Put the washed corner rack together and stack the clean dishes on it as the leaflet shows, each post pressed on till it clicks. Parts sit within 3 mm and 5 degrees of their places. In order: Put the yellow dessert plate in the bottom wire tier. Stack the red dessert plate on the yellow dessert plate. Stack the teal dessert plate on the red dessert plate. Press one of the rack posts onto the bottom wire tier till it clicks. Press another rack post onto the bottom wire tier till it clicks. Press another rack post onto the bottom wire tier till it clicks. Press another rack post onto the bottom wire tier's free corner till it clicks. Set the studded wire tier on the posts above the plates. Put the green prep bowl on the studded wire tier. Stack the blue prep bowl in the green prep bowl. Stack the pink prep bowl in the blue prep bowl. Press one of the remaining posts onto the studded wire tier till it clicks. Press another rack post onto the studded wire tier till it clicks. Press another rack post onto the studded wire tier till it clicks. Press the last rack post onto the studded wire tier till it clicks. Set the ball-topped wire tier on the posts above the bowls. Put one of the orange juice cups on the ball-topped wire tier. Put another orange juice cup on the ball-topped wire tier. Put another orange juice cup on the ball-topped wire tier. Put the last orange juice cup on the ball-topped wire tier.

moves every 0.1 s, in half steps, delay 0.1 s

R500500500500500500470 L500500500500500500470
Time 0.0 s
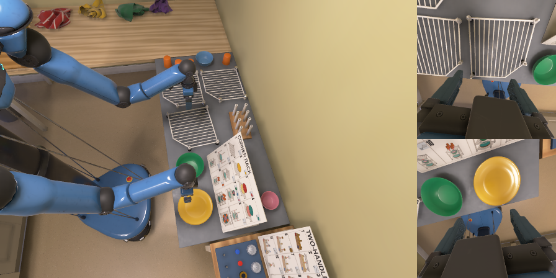C564 R494749308500600500513500401094e420714287 L489741424500600500513500401094e417707400

R500502496500496500500 L499504487500504500500
R500506489501488498500 L494510466499512497500
R500514478503478499500 L489518438499520497500
R499518470503470499500 L487524414499528497500
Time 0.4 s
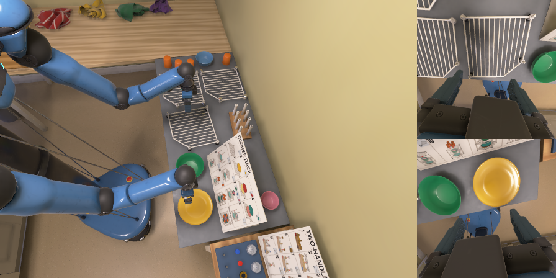C564 R494751306501600501519500402087e420714287 L489743419501600500506499400090e416709398

R498520465503466497500 L484528400497532497500
R499522463503464497500 L483530397497534497500
R501524464503464499500 L485530398498534495500
R500524466503464499500 L485530398496532494500
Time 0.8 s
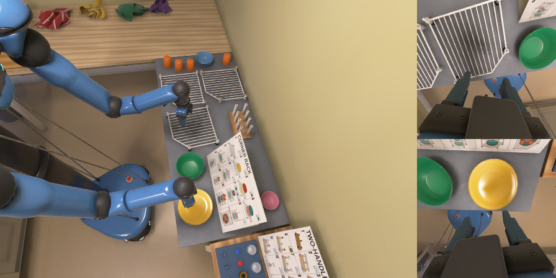C564 R494756299501600503545502411064e417715284 L485749396503600498481499402064e408713390

R499522468503464497500 L485530398495532496500
R500522466503464497500 L485530398497534497500
R501522464503464499500 L485530398497534497500
R500522466503464499500 L485530398495534496500
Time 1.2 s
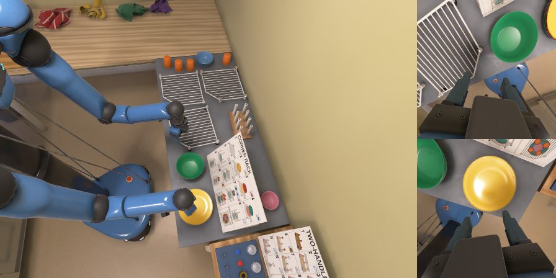C564 R494761291501600506568504427064e415716281 L482756373505600495456498410064e402716383

R500522466503464497500 L485532398496534494500
R498522465503464497500 L484532400498532495500
R498522465503466499500 L484530400497532497500
R500522466503466499500 L483528397495534496500
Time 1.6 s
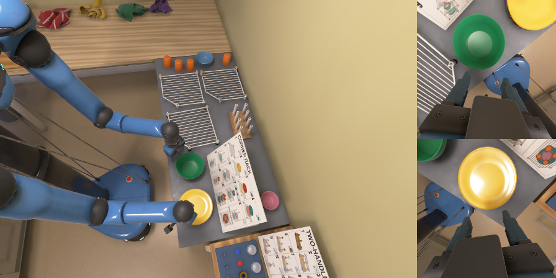C564 R494766283501600509586504449064e414716278 L478763351507599491435498424064e398717378

R500522466503464497500 L485528396495534496500
R498522465503464497500 L485530398497534497500
R498522465503464497500 L484530400498534495500
R500522466503464499500 L485528398496532494500
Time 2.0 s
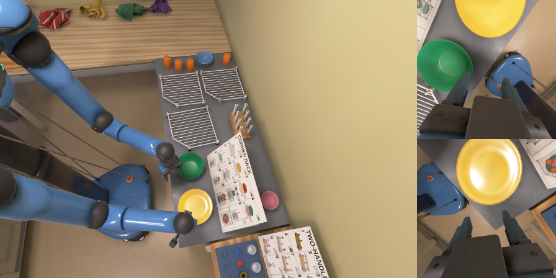C564 R494771275499599512597504475064e415716275 L475770328507599487417498444064e399716372

R500522466503464499500 L487524414495528496500
R501520464503464497500 L490518436497522497500
R498522465503464497500 L495510462498512499500
R498522465503464499500 L499502485498504499500
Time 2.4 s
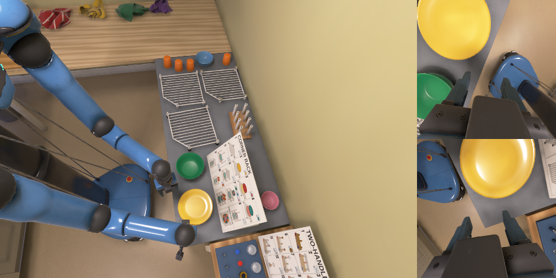C564 R494776267497599515600503503064e417715273 L472775310507599484408500461064e402714365

R500522466503464499500
R499520468503464497500
R498518471503470497500
R498512476501478498500
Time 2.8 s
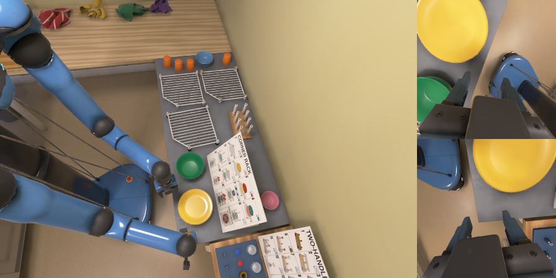C564 R493781260494599516595501530064e420714270 L472776309507598484407500462064e402713364

R499506485500486500500
hold
hold
R499500502
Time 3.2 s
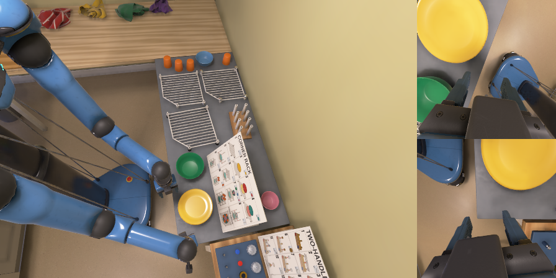C564 R494783257493598516592500538064e421713268 L472775309507598484408500462064e402713364

hold
hold
B504504497
B511511492
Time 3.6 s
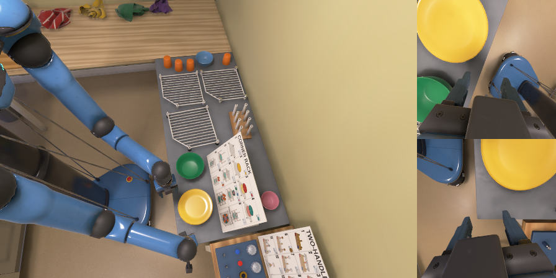C564 R493783257493598516593500538064e421713268 L472775310507598484407500462064e402713364

B517517487
B523523483
B528527479
B531530476
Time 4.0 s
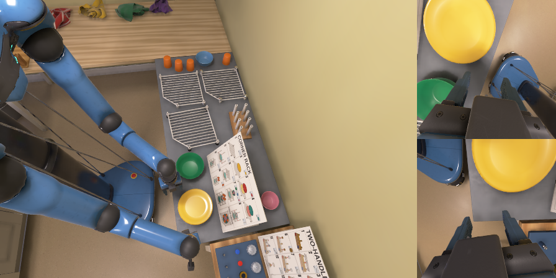C564 R497783261494598517594500534064e425713274 L478775314506598484406500466064e409713370

B532532475
B532532475
B531530476
B528527479
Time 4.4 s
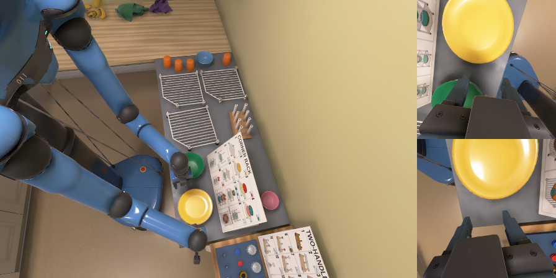C564 R505783266495598517596500526064e433713285 L490775320505598483404500474064e425713382

B524523482
B518517486
B511512491
R494498497500500498500 B505505496
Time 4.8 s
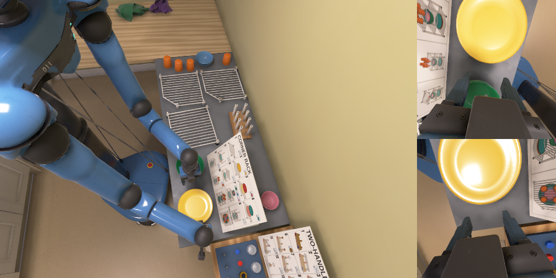C564 R510783270496598517598501521064e440713292 L498776325503598482402500479064e438713390

hold
hold
R498500498
hold
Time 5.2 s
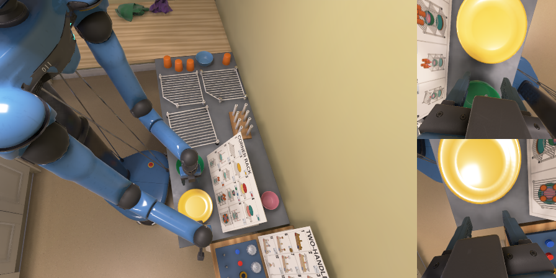C564 R510783269497598517598500521064e440713293 L498775324504598483402500479064e439713390

hold
hold
hold
hold
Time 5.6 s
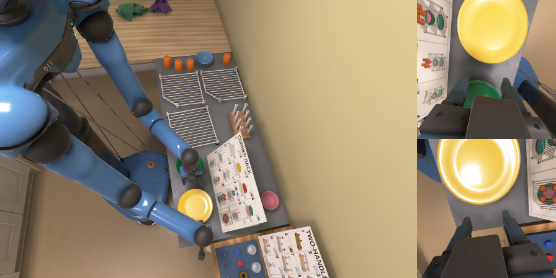C564 R510783269496599517598500521064e441713293 L499776324504598483402500479064e439713390

R494500499500504500500 L502514500500504500500
R490500498500510500500 L508528501500510500500
R490500498500512500500 L512532502500512500500
R490500498500510500500 L512530502500510500500
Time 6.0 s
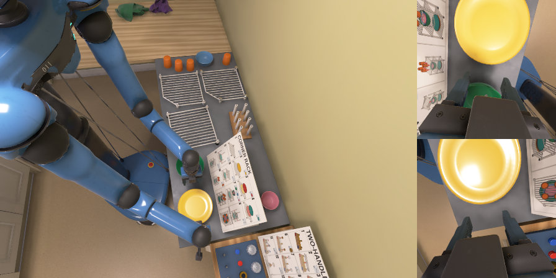C564 R509783269497598517599500516064e439714293 L499780324503598483401500484064e440713390

R494500499500506500500 L508518501500506500500
hold
hold
hold
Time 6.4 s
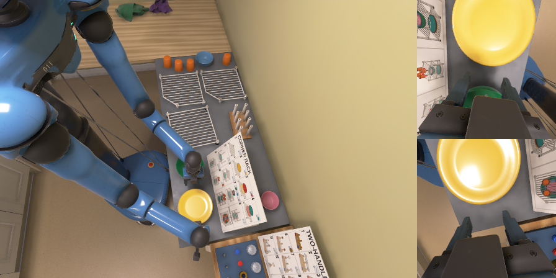C564 R508783269498599517599500512064e438715293 L501783325502598483401500488064e442712389

hold
R499514506 L501514496
R498528510 L502528490
R498536510 L502536490
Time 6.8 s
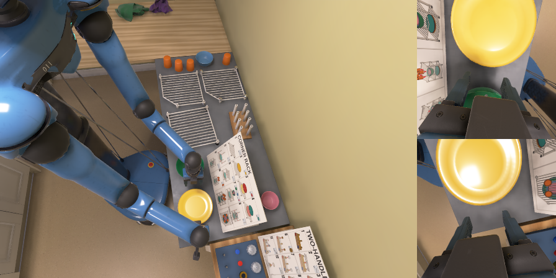C564 R508785270498598517599500513064e438715294 L501785324502598483401500488064e442712388

R501536508 L502536490
R499532506 L499534496
R499528504 L498526498
R499516506 L499514496
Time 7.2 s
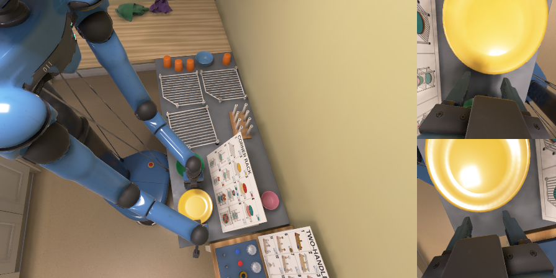C564 R507793271498598517599500513064e439714294 L501793322502598483401500487064e445710385

R498502510 L502504490
R498498512 L502498488
R498500512 L500498488
R498500510 L500498490
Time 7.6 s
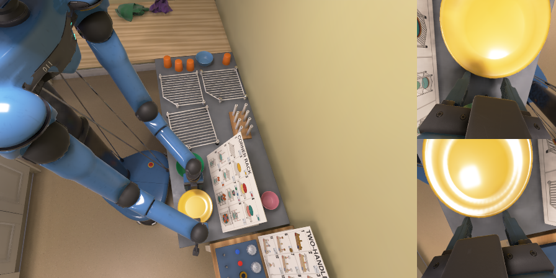C564 R507794273498599517599500512064e438715294 L501794321502599483401500487064e447708383

R497498508 L502496490
R499484508 L501480492
R499464508 L501460492
R498442510 L499440494
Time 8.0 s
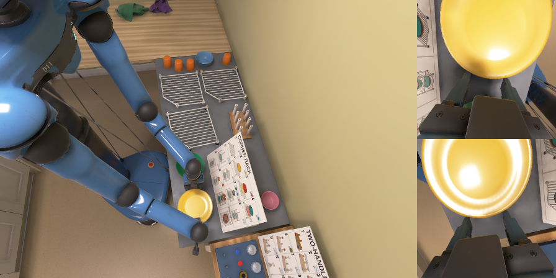C564 R507792273498599516599500512064e437715295 L501792321502599484401500486064e446708383

R497430516 L500428502
R495442538 L498438524
R495464562 L496460546
R493484584 L495480570
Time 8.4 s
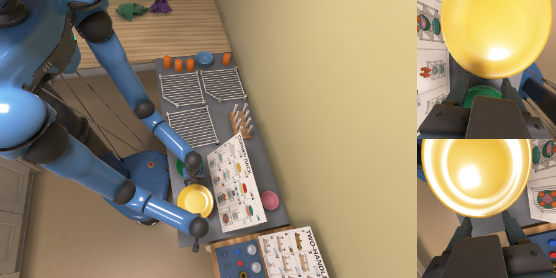C564 R507779278499599516599500512064e434716297 L501780325502599484401500486064e443711388

R494494601 L494490586
R492498608 L493496592
R490498608 L493498592
R491500606 L491498592
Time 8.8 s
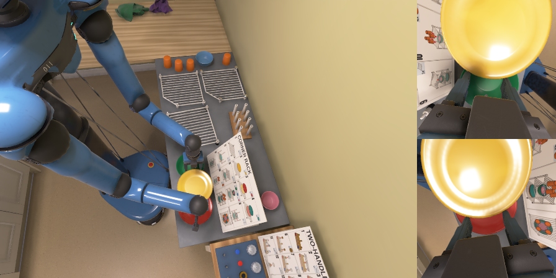C564 R506778298498599515599500512064e429718304 L500778346502599484401500486064e435717400

R491500606 L492496590
R493498606 L493498592
R493498606 L493498592
R492498608 L493498592
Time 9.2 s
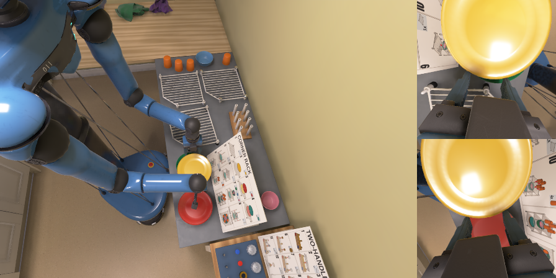C564 R504778320498599515599500512064e425719308 L498778367502599483401500486064e426720410

R492498608 L493498592
R492498608 L491498592
R492498608 L491498592
R493496606 L493498592
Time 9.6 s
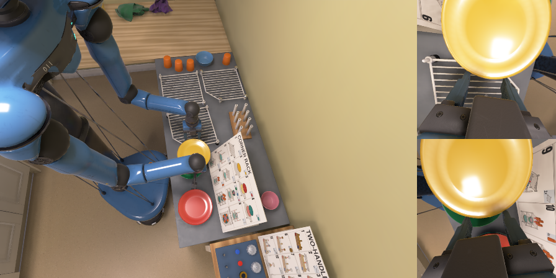C564 R502778342498599515599500512064e426719312 L497778389502599483401500486064e418721415

R493496606 L493498592
R494496609 L493498592
R494496609 L491498592
R492496608 L491498592
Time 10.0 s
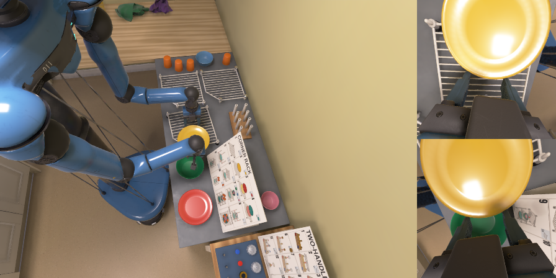C564 R501778364498599515599500511064e430718319 L495778411502599483401500486064e414721416

R493496606 L492500590
R494502599 L493506582
R494510586 L493514570
R497522560 L494526544
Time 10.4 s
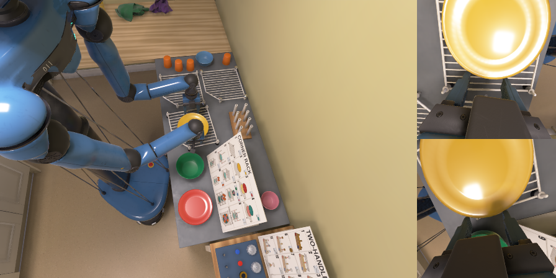C564 R499780384498599515599500511064e435715328 L494779432502599483401500486064e416721417

R498530534 L497536518
R499520518 L498524502
hold
hold
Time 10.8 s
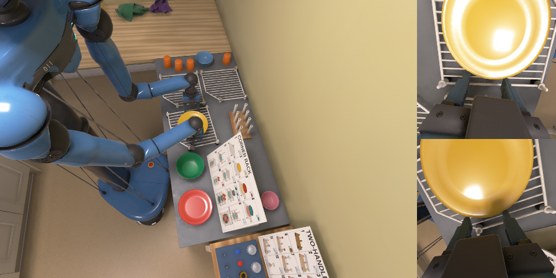C564 R499785389498599515599501512064e438713332 L493785437502599484401500487064e418721418

hold
L499500494
R500498510 L499502494
R502508511 L499512494
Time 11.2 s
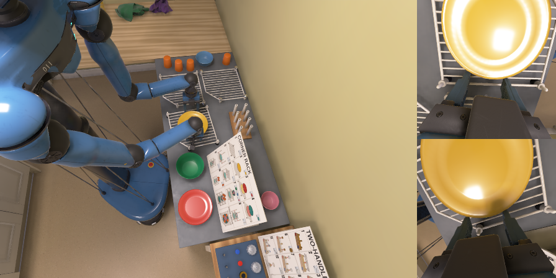C564 R499785389498599516599500512064e438713332 L493785437502599484401500487064e418721418

R502520511 L499524494
R501520508 L499524492
R501514508 L499518494
R501506504 L498508498
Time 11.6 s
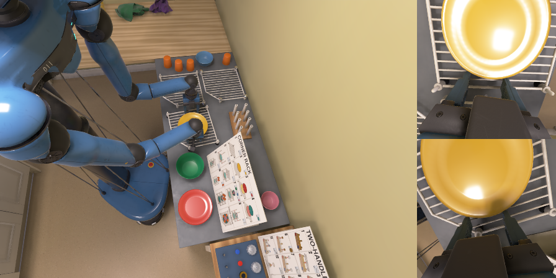C564 R499790389498599516599501512064e439712333 L493789437502599484401500487064e418721418

R502498498 L497502504
R502498490 L498500510
R501496486 L497496514
R502484490 L499482508
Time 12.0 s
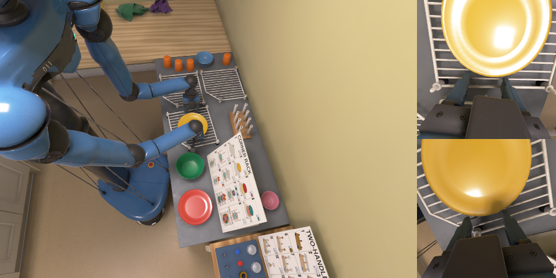C564 R499790388498599517599500512064e439712332 L493790439502598483401500487064e419721418

R503466496 L500466500
R501452496 L499452494
R501446486 L498446487
R503462464500498500500 L501462464500498500500
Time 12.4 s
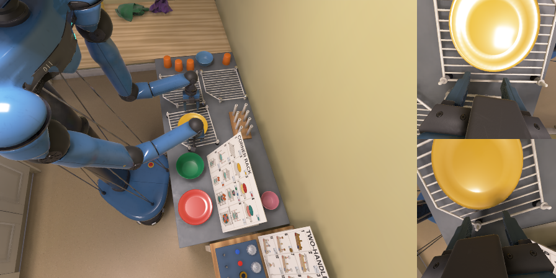C564 R500782387498598517599500513064e437713330 L493782438502598483401500487064e418721418

R505482440 L503482438
R507496418500498500500 L503494417500498500500
R509500406500498500500 L505498407
R507500404 L505500403500498500500
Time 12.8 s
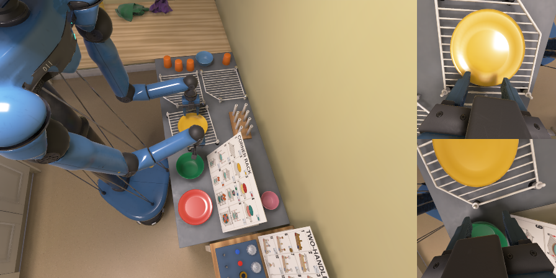C564 R501778372498598517599500514064e433716324 L494778424503599483401500486064e415721416

R507500404500498500500 L505500403
R509500404 L505500405498498500500
R509500406498498500500 L505500403
R507502406 L505500403498498500500
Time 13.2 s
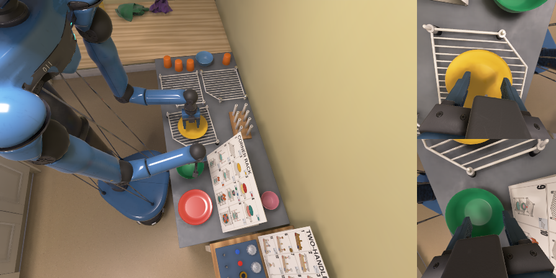C564 R503778350498598518599499515064e429718316 L495778402503599484401500485064e413721416

R509500404498498500500 L505500403
R510500402 L506500401498498500500
R509500404500498502500 L506498401
R509500404 L505498403498498500500
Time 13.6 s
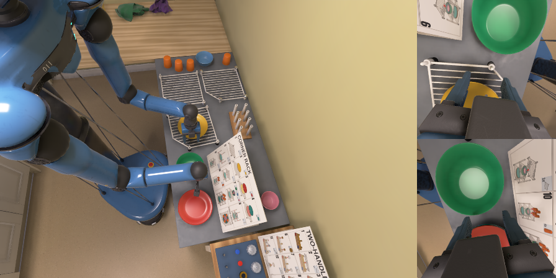C564 R505778329497598518599500517064e427719311 L496778380503599484401500483064e417721415

R507500404498498500500 L507500404
R507500404 L507500404498498500500
R509500404498498500500 L505498403
R509500404 L506500401500498500500
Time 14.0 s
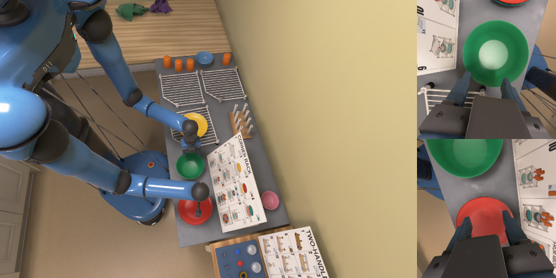C564 R507778307497598518598500518064e429719306 L497778359504599483402501482064e425720410

R509500404500498500500 L506500401
R507500404 L505498403498498502500
R509500406498498500500 L505500405
R507506416 L506506414498498500500
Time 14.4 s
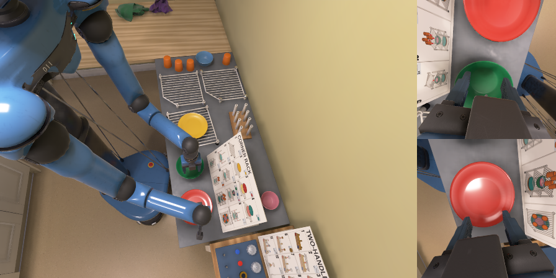C564 R509778285497598518598500520064e434717300 L498778337503599483402500480064e434717399

R507512428498498500500 L503512427
R504526454 L500526453500498500500
R502534478 L500534478
R499524494 L501522494
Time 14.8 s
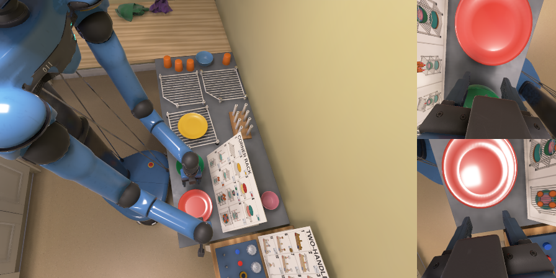C564 R510783272497598518598500521064e439714294 L499783323503599484402500479064e440713389

L502506500
L500500502
R500498500
R500502500 L498502500
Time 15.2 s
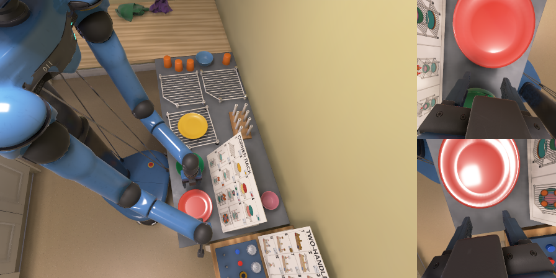C564 R510785272497598517598500521064e440714294 L499784323504599483402500479064e441712388

R500514498 L498514498
R498528500 L500528498
R498534500 L500534498
R498536500 L498536498
